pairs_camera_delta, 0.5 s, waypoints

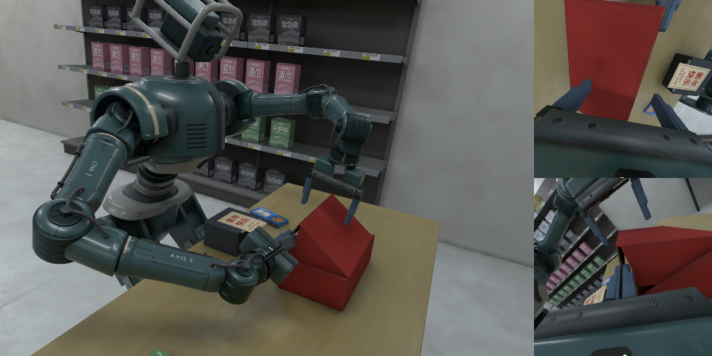R 49 133 829, 49 -25 84, 73 64 -23, 2. L 144 75 892, -23 88 42, -84 -39 37, 105. Base. Camera 534, 9 -94 -34

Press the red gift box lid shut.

R: position x=+0 y=+0 z=+0 rotation rx=-0.5 ry=-0.1 rz=-0.1 grip=-2 | L: position x=-2 y=+13 z=+2 rotation rx=-1.6 ry=+0.5 rz=-2.6 grip=-7 | base forward=+0 left=+0 turn_left=+0.0
